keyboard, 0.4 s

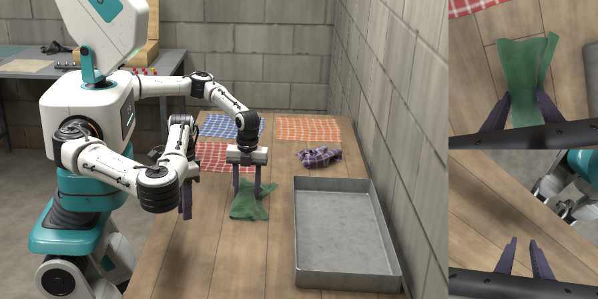R -111 773 1298, 1 100 0, -41 0 91, 30. L 73 852 1542, 0 100 0, 99 0 -17, 55. Base. Camera 876, 0 41 91, 100 0 0

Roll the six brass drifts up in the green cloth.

L> f1 x3
